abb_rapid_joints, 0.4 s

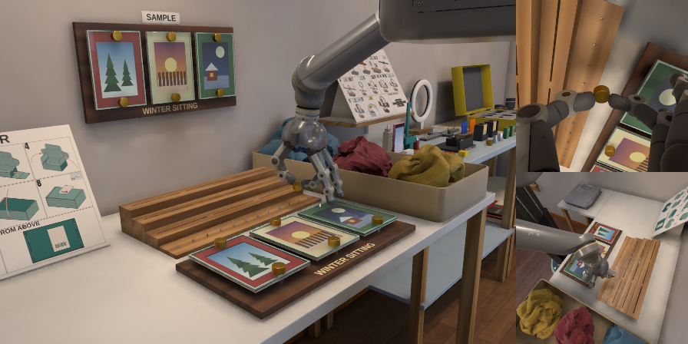R joints 85 90 56 101 92 -57 36, 490 -322 81, 15 -3 -99, -99 -2 -15, 17, tips 0 -22 158, 30 103 172, 0 19 160, -30 103 172. Torso joints 994. Camera 16 666 401, 50 -83 -25, -86 -51 -3
MoveAbsJ [84.9,90.1,55.6,101.3,91.7,-56.6,36.4], vmax, fine, tool0;
g_MoveTo 17.2;
Set_thumb [0.0,-21.6,157.8];
Set_index [30.3,103.2,172.0];
Set_middle [0.0,18.9,159.8];
Set_ring [-30.3,103.3,172.0];
Set_torso [993.8];

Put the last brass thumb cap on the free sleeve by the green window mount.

MoveAbsJ [84.5,88.2,53.6,105.0,87.9,-57.8,-1.8], vmax, fine, tool0;
g_MoveTo 2.5;
Set_thumb [0.0,-18.9,156.7];
Set_index [30.3,102.8,172.2];
Set_middle [0.0,14.8,158.1];
Set_ring [-30.3,102.9,172.2];
